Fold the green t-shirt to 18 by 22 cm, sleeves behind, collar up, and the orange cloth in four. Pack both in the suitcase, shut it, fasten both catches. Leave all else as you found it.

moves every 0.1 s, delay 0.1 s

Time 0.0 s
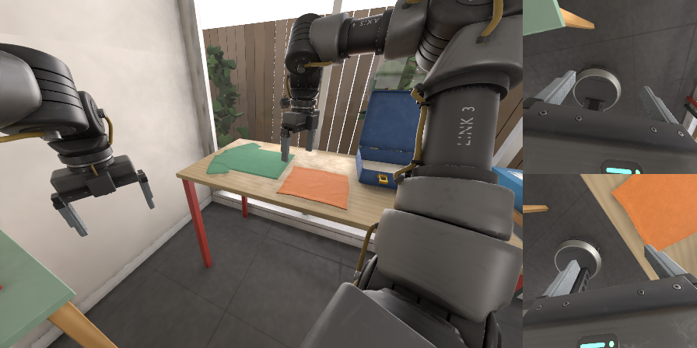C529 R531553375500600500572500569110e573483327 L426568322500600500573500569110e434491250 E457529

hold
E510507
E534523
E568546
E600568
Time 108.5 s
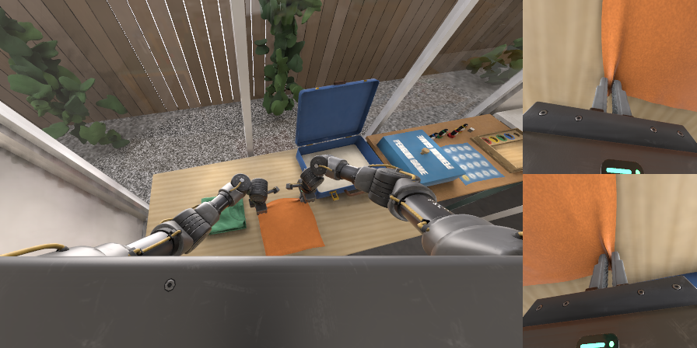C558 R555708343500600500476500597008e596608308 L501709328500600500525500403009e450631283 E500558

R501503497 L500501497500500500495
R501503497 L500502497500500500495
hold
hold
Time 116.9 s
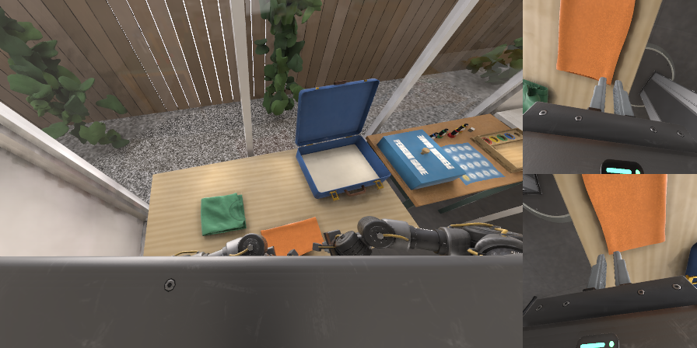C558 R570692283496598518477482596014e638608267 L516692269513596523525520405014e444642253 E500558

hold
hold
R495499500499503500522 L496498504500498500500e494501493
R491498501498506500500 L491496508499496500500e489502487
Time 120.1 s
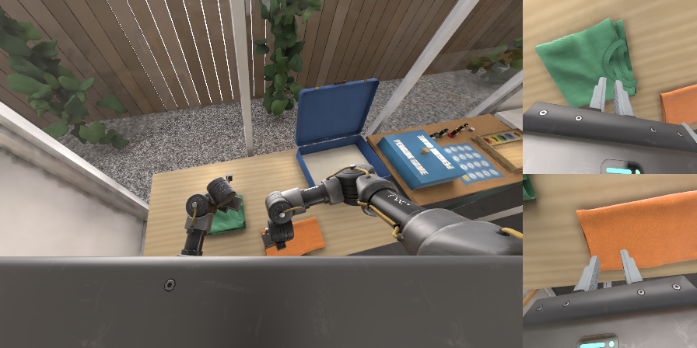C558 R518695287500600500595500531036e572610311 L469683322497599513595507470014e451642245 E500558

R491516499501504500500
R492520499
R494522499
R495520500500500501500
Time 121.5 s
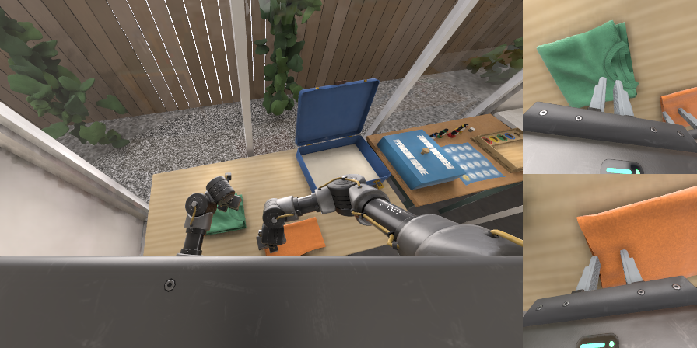C558 R513707287500600500597500526036e568616306 L468683322497599514595507471014e450642246 E500558

R503502501501500497490
hold
hold
hold
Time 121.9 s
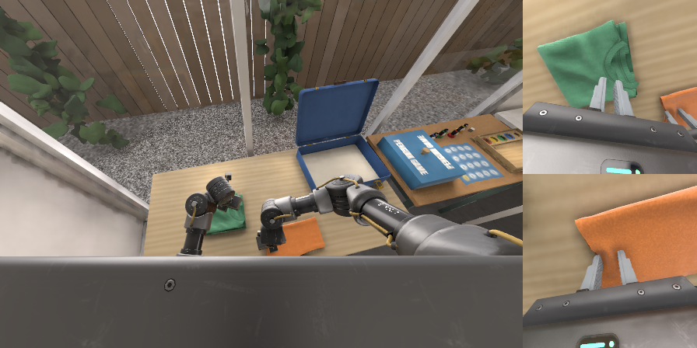C558 R514707287503600501597497526026e566616306 L468683322497599514595507471014e450642246 E500558

hold
R504502501500500498492
R505502501
R505502501500500498500
R503502500
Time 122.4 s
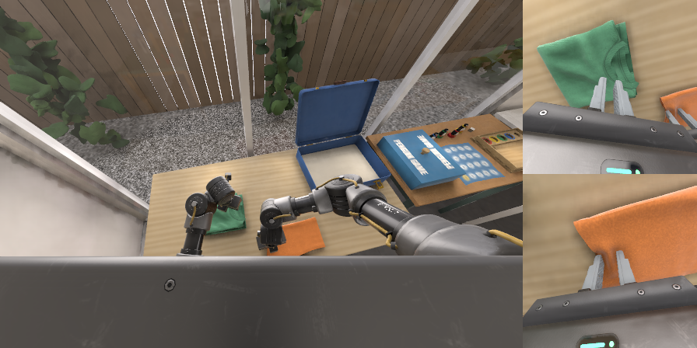C558 R514707287504600501597496526020e566616306 L468683322497599514595507471014e450642246 E500558

hold
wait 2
R502502500500500499504
hold
hold
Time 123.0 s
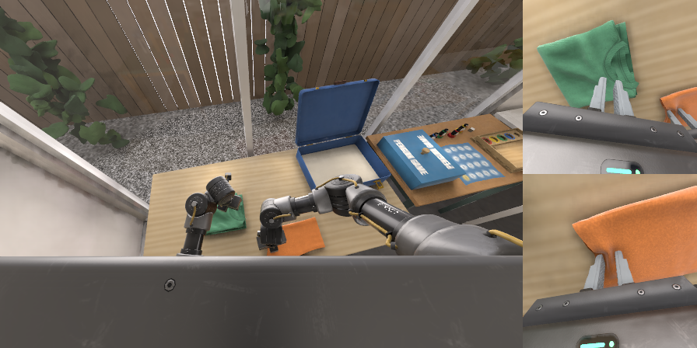C558 R515707287505600501597495526020e566616306 L468683322497599514595507471014e450642246 E500558

R501502500500500500496
hold
hold
R503502500500500499490
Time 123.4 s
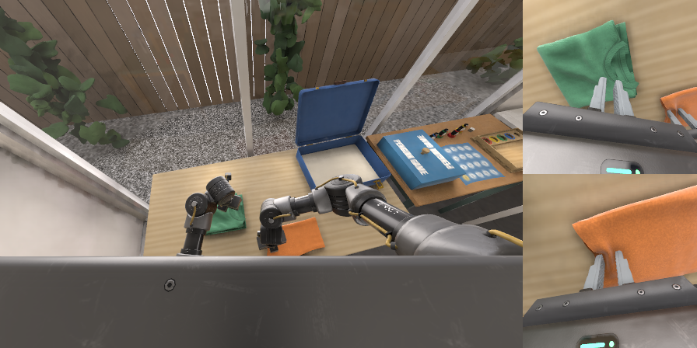C558 R515707287505600501597495526020e566616306 L468683322497599514595507471014e450642246 E500558

R505503500500500498490
R504503500
hold
hold
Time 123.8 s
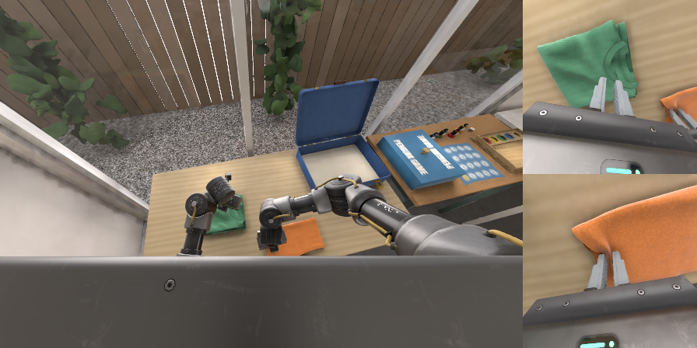C558 R515707287506600501596494525011e565616306 L468683322497599514595507471014e450642246 E500558

hold
R504503501500500499494
R504503501500500499494
R503503501
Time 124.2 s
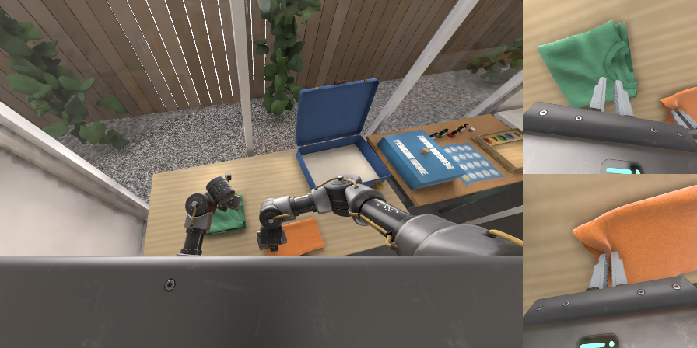C558 R516707287507600501596493526007e565616306 L468683322497599514595507471014e450642246 E500558

hold
hold
R503499501500500501500
R504495501500500502500
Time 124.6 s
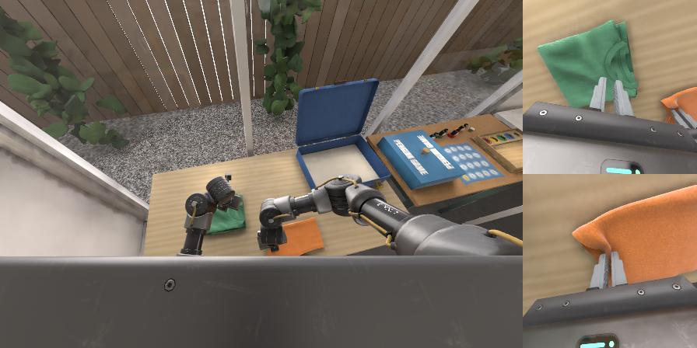C558 R516707287507600501596493526007e565616306 L468683322497599514595507471014e450642246 E500558

R505491501500500503500
R505488501499500504500
R505486501499500505500
R506485502499500505500
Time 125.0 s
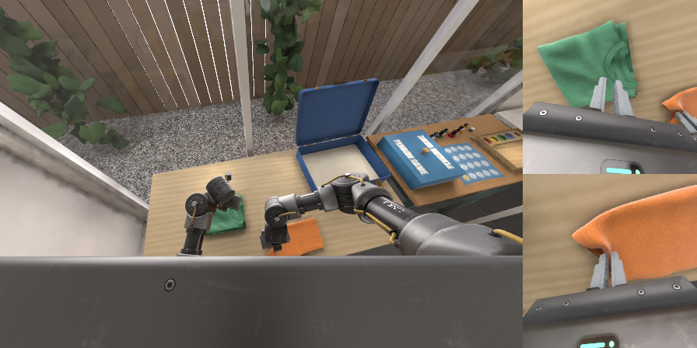C558 R518704288502600501597498526007e570614307 L468683322497599514595507471014e450642246 E500558

R506484502499500505500
R507484502499500505500e522489507
R509484502499500506500
R511483503499500506500
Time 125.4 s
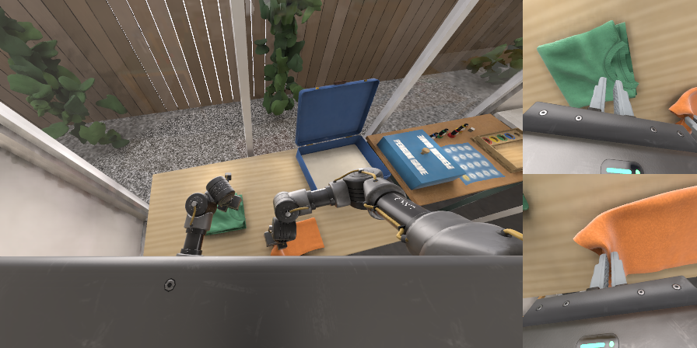C558 R520698288495600499597505526006e578612309 L468683322497599514595507471014e450643246 E500558

R511483503498500506500
R512485503498500506500
R513486504498500507500
R514488504499500507500
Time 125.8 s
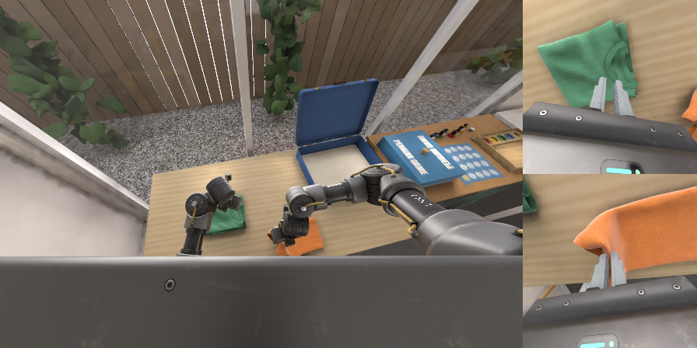C558 R525692290487599497596513525006e589608311 L468683322497599514595507471014e450642246 E500558

R514490503499500507500
R515492503499500507500
R515494503498500507500
R515495503498500507500
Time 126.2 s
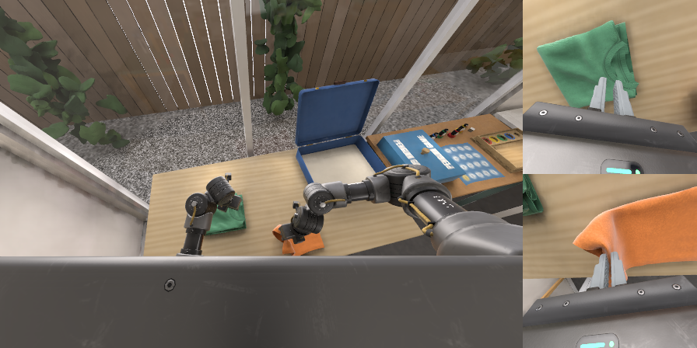C558 R530688291479598496594522525006e602605308 L468683322497599514595507471014e450642246 E500558

R513496504499500506500
R513496504499500506500
R511497503499500505500
R510498503499500504500
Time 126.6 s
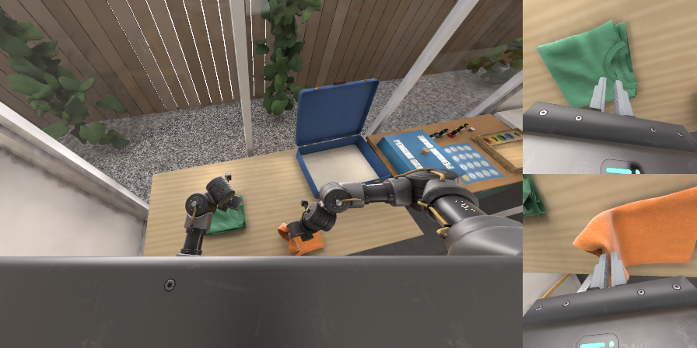C558 R535686293471596494592529525006e614602303 L468683322497599514595507471014e450642246 E500558

R506499502500500503500
hold
hold
hold
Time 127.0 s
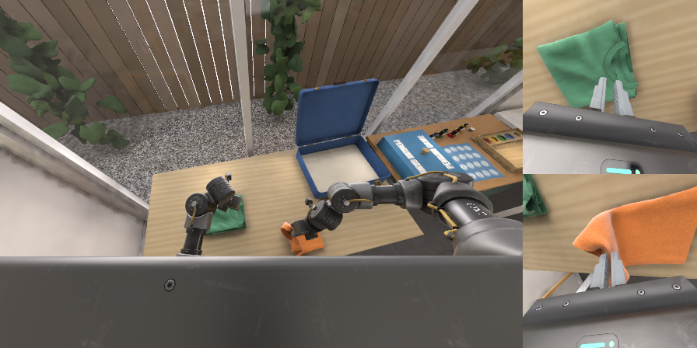C558 R537686293468595494591532525006e619601300 L468683322497599514595507471014e450642246 E500558

hold
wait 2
R503500500499500502500
R507500501499500503500
R510501502499500504500
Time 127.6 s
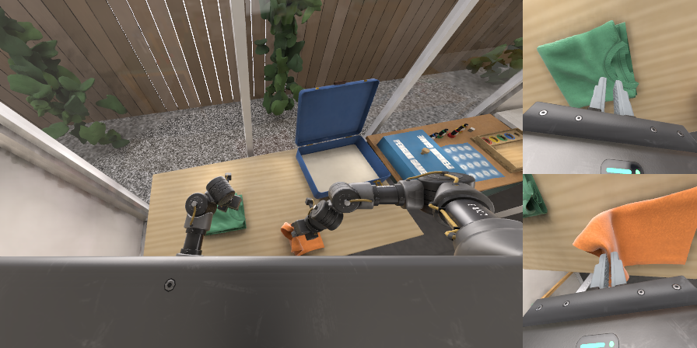C558 R538686293467594493591534524006e620601300 L468683322497599514595507471014e450642246 E500558

R511502502499500505500
R511503503498500506500
R513503503499500506500
R513503504499500507500e517493488
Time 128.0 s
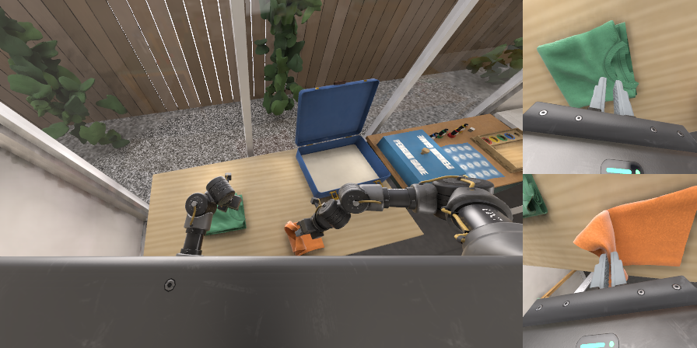C558 R542687295461592492589540524006e626599296 L468683322497599514595507471014e450642246 E500558

R513504503499500507500
R514505504499500507500
R514506503498500507500
R514506504498500508500
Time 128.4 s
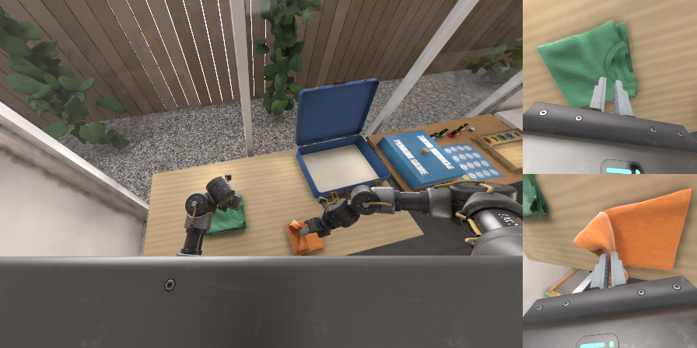C558 R547688296453588490585548523006e632597291 L468683322497599514595507471014e450642246 E500558

R513507504498500509500
R512509503499500509490
R512511503499501509500
R512512502499501509500
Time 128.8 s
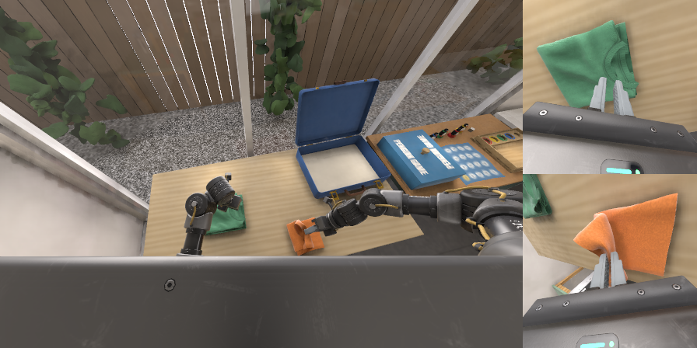C558 R552691297444582488579557522006e636596286 L468683322497599514595507471014e450642246 E500558

R511512502498500509500
R510512503498500508500
R508512503498500508500
R507512502499500507500
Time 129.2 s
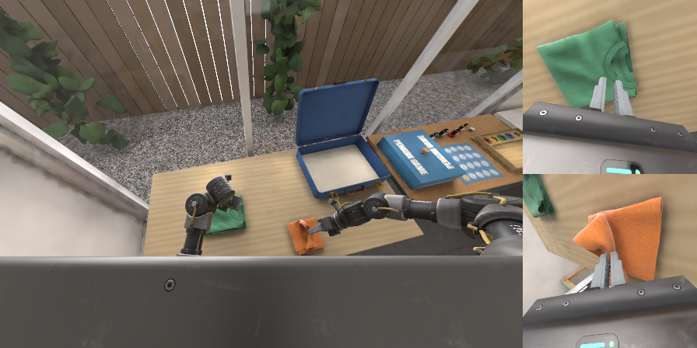C558 R557697299434574486571567520005e637598283 L468683322497599514595507471014e450642246 E500558

R506511501499500507500
R505511501499500506500
R505510501499500506500
R504509501499500505500
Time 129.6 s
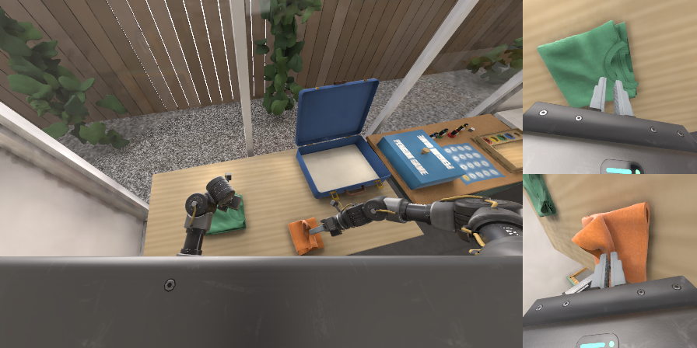C558 R559700299428568485566573519005e636601282 L468683322497599514595507471014e450642246 E500558

R504508500499500505500
hold
R501502500
hold
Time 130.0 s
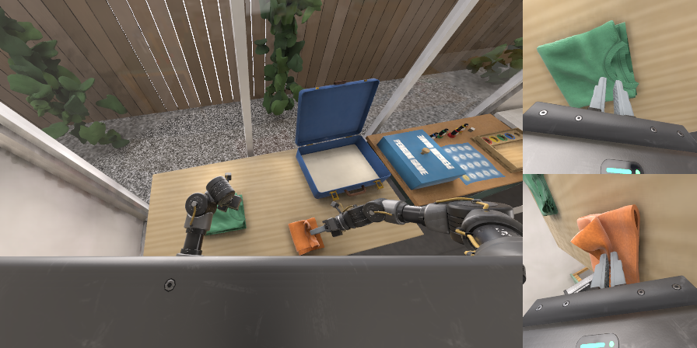C558 R560703299425564485562576519005e634603282 L468683322497599514595507471014e450642246 E500558

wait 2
R500500500500500500515
R501498500
R502497500
R504497501500500499500
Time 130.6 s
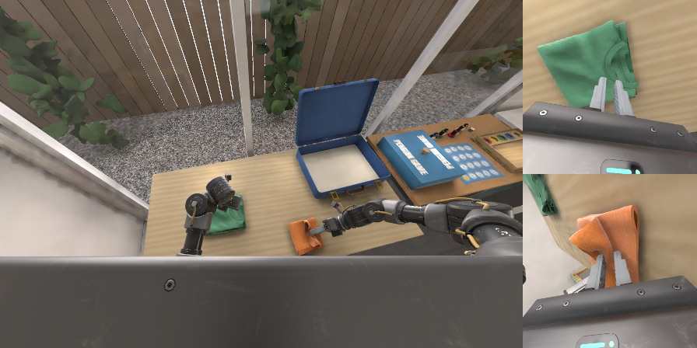C558 R560703299425564485562576518020e634603282 L468683322497599514595507471014e450642246 E500558

R506497502500500498500
R509497502501500496500
R511498502501500494500
R513499503502500491500
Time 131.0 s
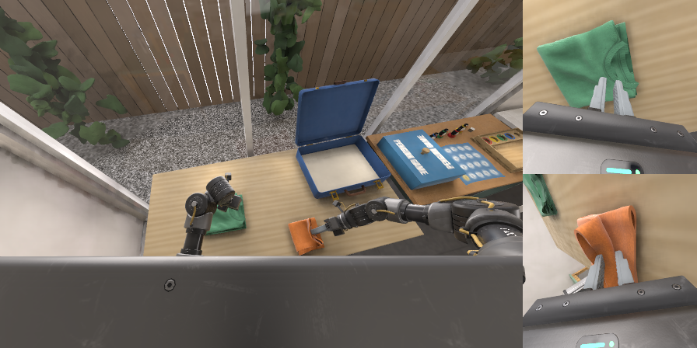C558 R562702300427566485564575519020e635601282 L468683322497599514595507471014e450642246 E500558

R515500504502500490500
R516499504502500490500
R518499504502500490500e507486504
R518496504502500489500e507486504
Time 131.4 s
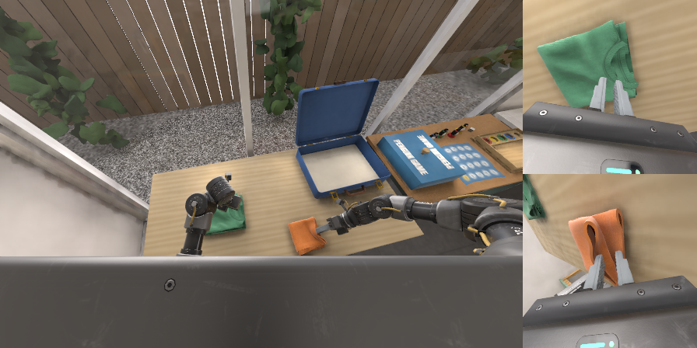C558 R568701301435575487572566521020e638598282 L468683322497599514595507471014e450642246 E500558

R516493504502500488500
R512491503502500489500
R508491502502500491500
R504494501
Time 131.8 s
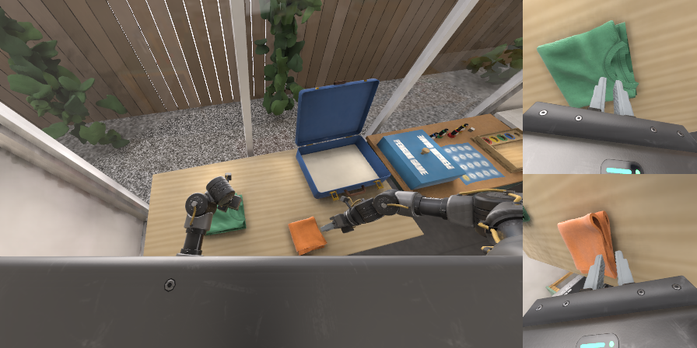C558 R574699303447584489581554522020e641593283 L468683322497599514595507471014e450642246 E500558

R502497500500500498500
hold
hold
R496497499500500498520
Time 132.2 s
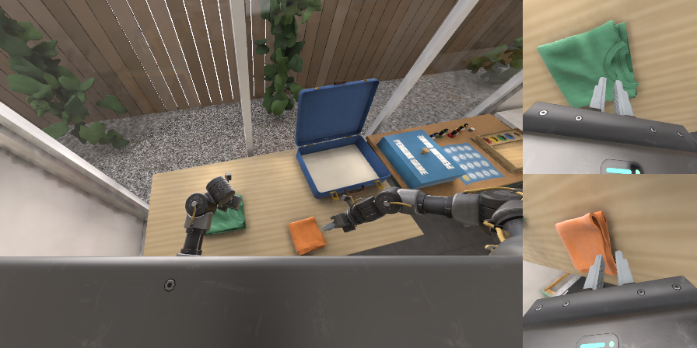C558 R575698303451586490584550523020e642591283 L468683322497599514595507471014e450642246 E500558

R492494498501500495500
R488491498501500493500
R487490497502500492500
R485490497502500491500
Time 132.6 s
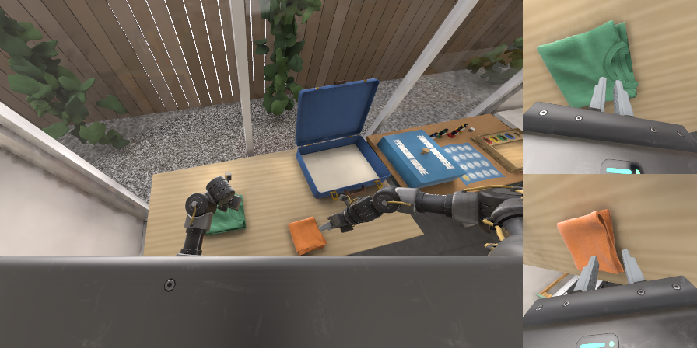C558 R572696302456590491587544523040e641591284 L468683322497599514595507471014e450642246 E500558

R484491496502500491500
R482493496501500490500
R481495495502500489500
R479497495502499489500
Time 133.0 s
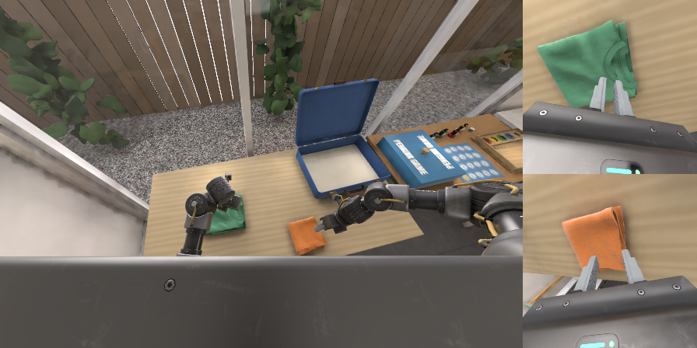C558 R565692301470595494592531524040e636592290 L468683322497599514595507471014e450642246 E500558

R479500495502499489500
R478501495502500489500e467512527
R477502494502500489500e462513528
R477502494502500489500e458513528
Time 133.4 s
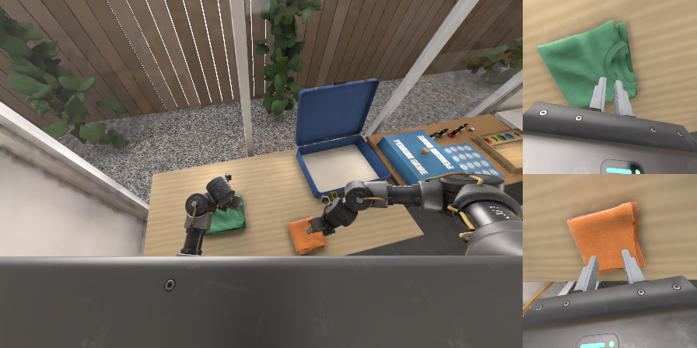C558 R558692299482598496595518525040e628596296 L468683322497599514595507471014e450642246 E500558

R478503494502500489500
R479504494502500489500
R480504495502500489500
R482506496502500490500
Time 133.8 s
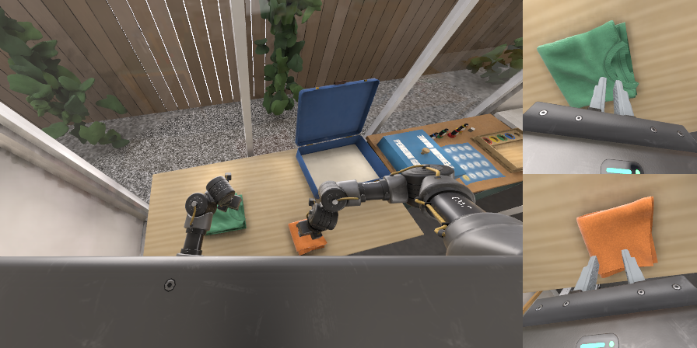C558 R550693296496600499597504525040e612601306 L468683322497599514595507471014e450642246 E500558

R484508497502500491500
R487511497502500492500
R489512496501500493500
R491513497501500494500
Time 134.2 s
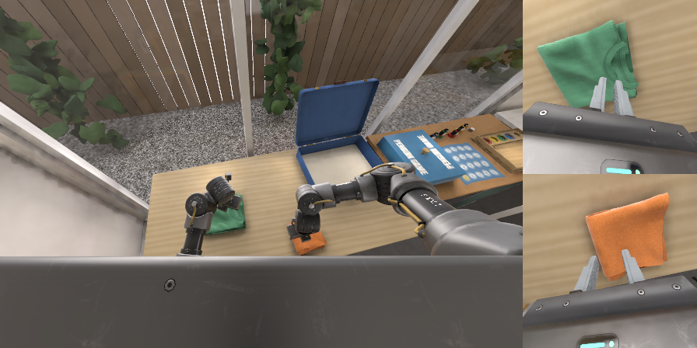C558 R544697295508600502596492525040e595606310 L468683322497599514595507471014e450642246 E500558

R492511498501500495500
R495507499
hold
hold
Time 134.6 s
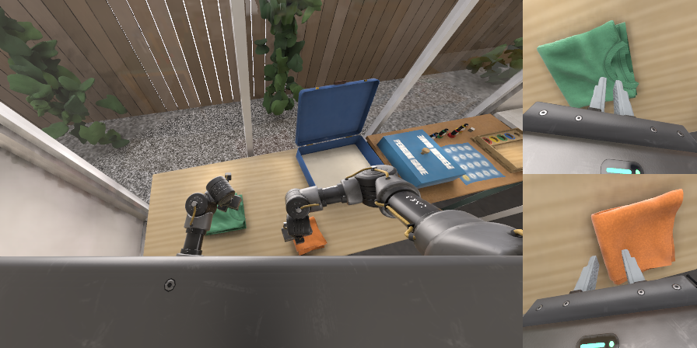C558 R541700294513599503596487525040e586609310 L468683322497599514595507471014e451642246 E500558

hold
hold
R500502500500500499500
R500505500500500498500
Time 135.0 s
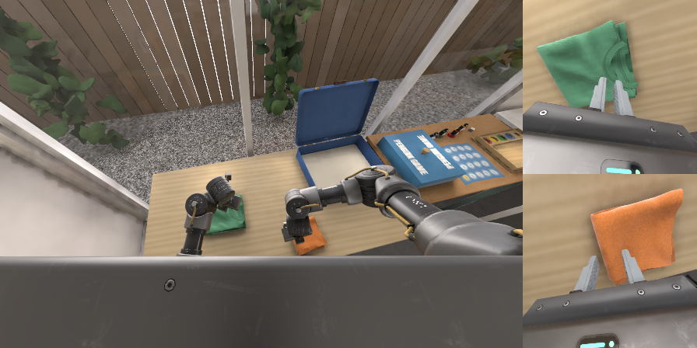C558 R541700294513599503596487525040e586609310 L468683322497599514595507471014e450642246 E500558

R501509500
R502511500500500498500
R502511500501500498500
R501509500
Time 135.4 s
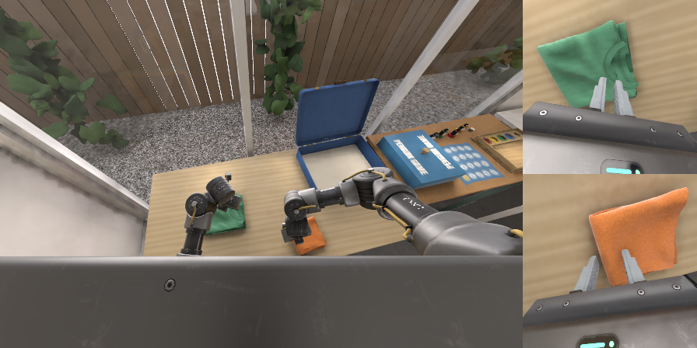C558 R542704294516599503595484525040e585611309 L468683322497599514595507471014e450642246 E500558

R500507500
R500505500
R500505500
R501505500
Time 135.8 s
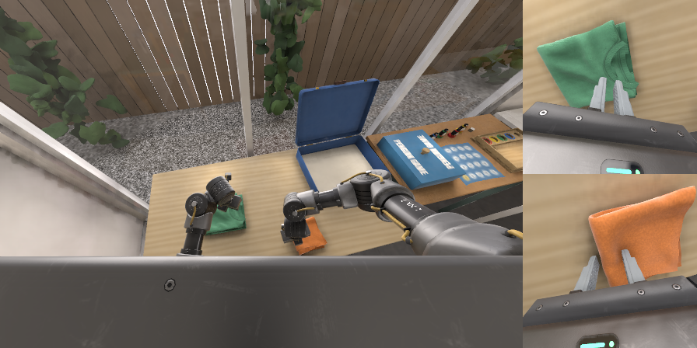C558 R542706295517599504595483525040e584612308 L468683322497599514595507471014e450642246 E500558

hold
hold
hold
R503502500500500500490
R505501501
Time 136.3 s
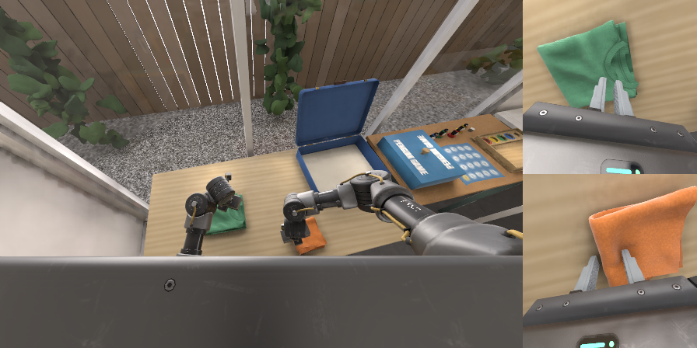C558 R542707295517599504595483525040e584612308 L468683322497599514595507471014e450642246 E500558

hold
hold
hold
hold
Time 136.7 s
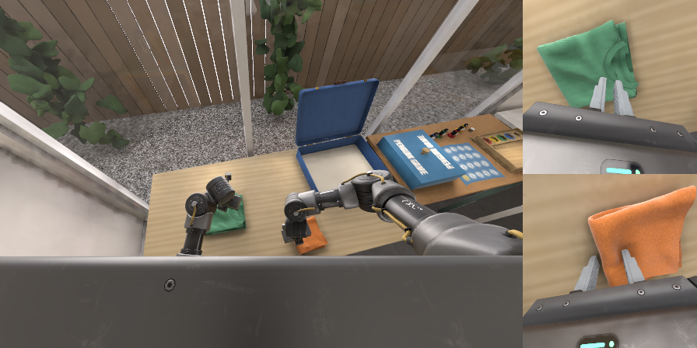C558 R543707295517598504595483525040e585612308 L468683322497599514595507471014e450642246 E500558

hold
hold
hold
R502501500499500500490
R504501500e503497502
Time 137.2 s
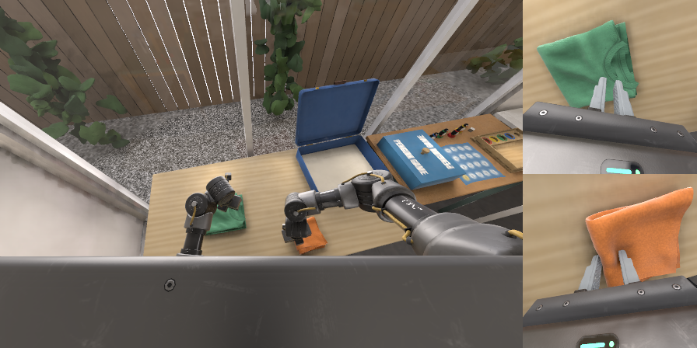C558 R543707295517598504595482525030e585612308 L468683322497599514595507471014e450642246 E500558

hold
hold
hold
R503502500500500500490
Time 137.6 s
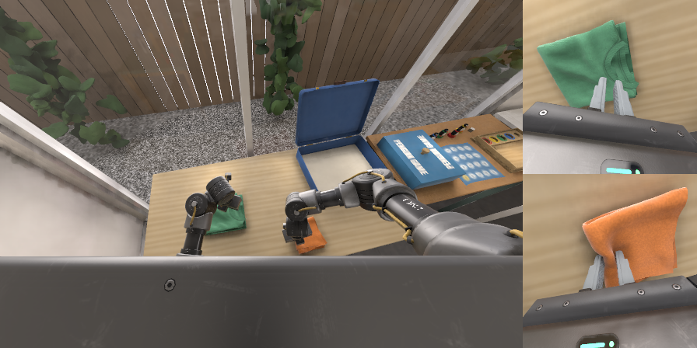C558 R544707295517598503595482525021e585611308 L468683322497599514595507471014e450642246 E500558

R505502501500500500490
R503502501500500501493
R503502500500500500493
R502503500500500500494
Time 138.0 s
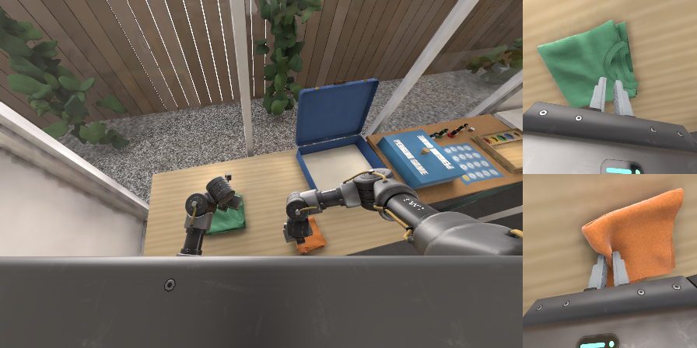C558 R545707295517598504595483525011e586611309 L468683322497599514595507471014e450642246 E500558

R502503500500500500494
R501503500500500500495
hold
hold
hold
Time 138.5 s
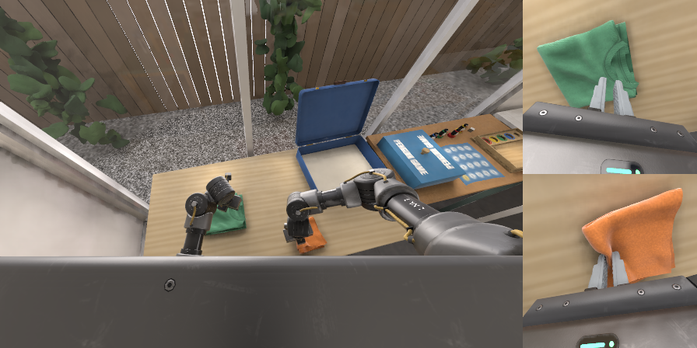C558 R545707295517598504595482525010e586611309 L468683322497599514595507471014e450642246 E500558

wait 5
R502498500499500501500
R503492501499500502500
R504487501499500503500
R504484502500500503500
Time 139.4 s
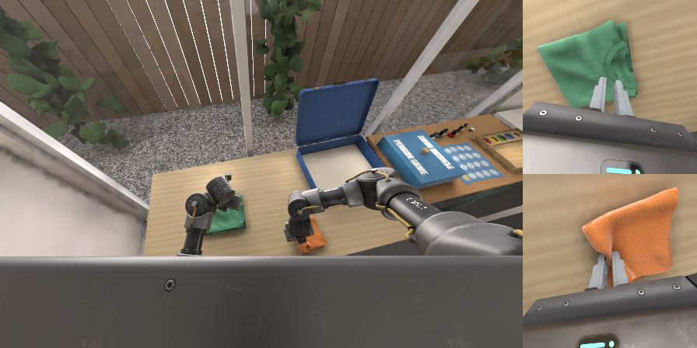C558 R546705295516599503596484525010e587610309 L468683322497599514595507471014e450642246 E500558

R503482501499499504500
R504480502499499504500
R505478502499498504500e516484507
R506477503499497504500e514478511
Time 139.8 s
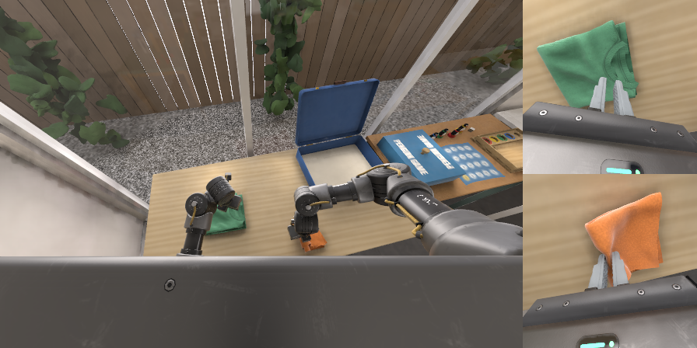C558 R547697296511599502596489526010e593607310 L468683322497599514595507471014e450642246 E500558

R507476503499496504500e514474514
R508476503498496504500e517475511
R509475503498495504500e520477506
R510475504499495504500e523480502
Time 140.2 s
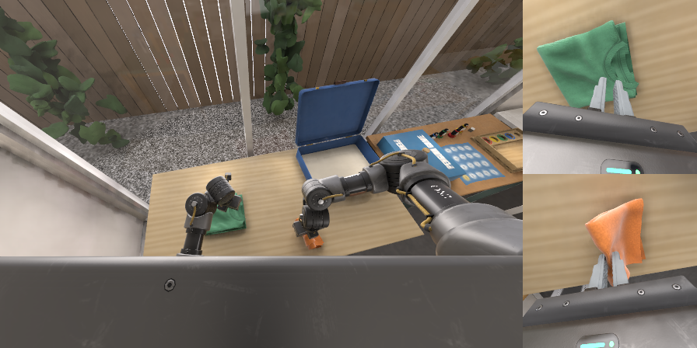C558 R550688297506600501595494531010e599598314 L468683322497599514595507471014e450642246 E500558

R510476505499495504500e524480501
R511477506499494504500
R510477507499493502500
R510478508499491501500e512475506
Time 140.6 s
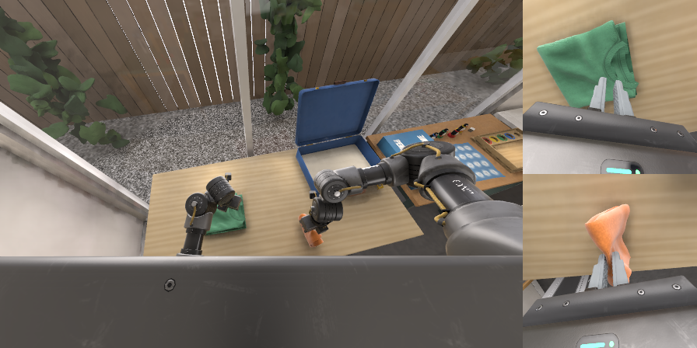C558 R554679299500600500593500538010e608590315 L468683322497599514595507471014e450642246 E500558

R509479510500491500500e507471510
R509480512500491500500e507471509
R509481512500491500500
R509483512499491500500
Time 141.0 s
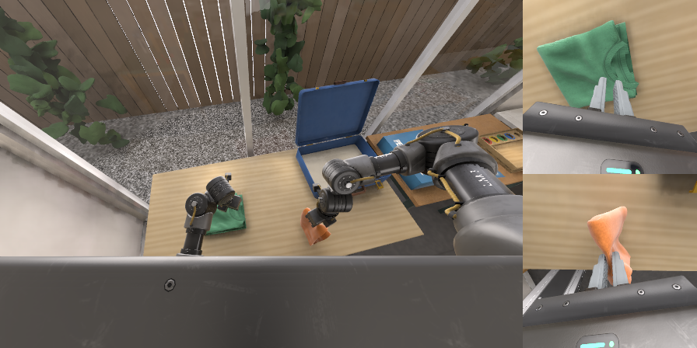C558 R558671303500600501588500548010e612580318 L468683322497599514595507471014e450642246 E500558

R508484512500492500500
R507486511500493500500
R506488511500494500500
R505490509500495500500
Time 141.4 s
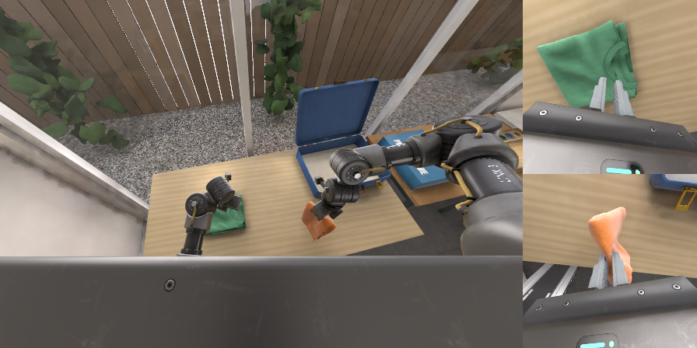C558 R560665308500600500582500557010e615573318 L468683322497599514595507471014e450642246 E500558

R504493506500496500500
R502497502
hold
hold
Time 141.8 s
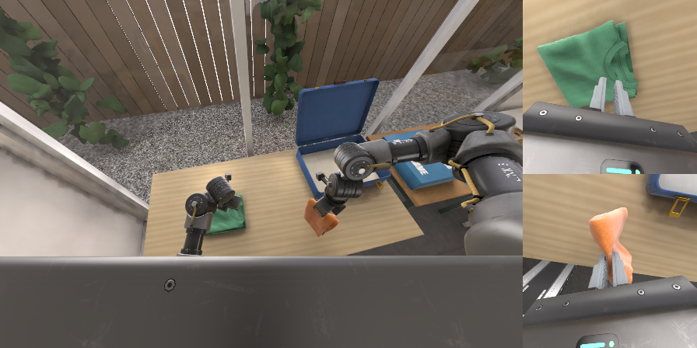C558 R562663310499600500580500560010e617570318 L468683322497599514595507471014e450642246 E500558

hold
hold
hold
hold
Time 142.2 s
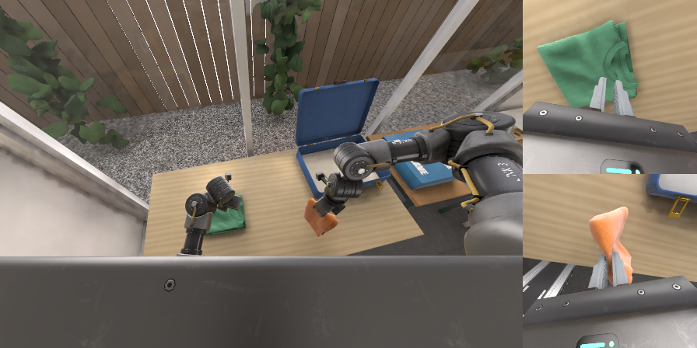C558 R562663310500600500580500560010e617570318 L468683322497599514595507471014e450642246 E500558

hold
R500500500
hold
hold
